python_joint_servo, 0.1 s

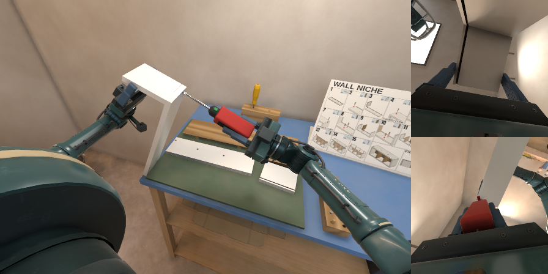R joints 59 -8 -67 45 -18 53 -136, 497 245 1061, -14 96 26, -88 0 -47, 42. L joints 3 60 4 72 16 92 88, 400 468 1166, 20 -67 72, 95 30 2, 99. Torso joints 413. Base. Head 36 38. Camera 100 50 1353, 64 46 -62, 58 -81 0
right.servo_j([1.037, -0.144, -1.161, 0.787, -0.320, 0.927, -2.375])
right.gripper.move(0.042)
left.servo_j([0.061, 1.056, 0.071, 1.256, 0.272, 1.612, 1.531])
left.gripper.move(0.099)
torso.move(0.413)
base.move(0.000, 0.000, 0.000)
head.move(0.620, 0.663)

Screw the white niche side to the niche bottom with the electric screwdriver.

right.servo_j([1.049, -0.166, -1.169, 0.788, -0.320, 0.917, -2.356])
right.gripper.move(0.032)
left.servo_j([0.085, 1.053, 0.038, 1.257, 0.246, 1.628, 1.546])
left.gripper.move(0.090)
head.move(0.618, 0.664)
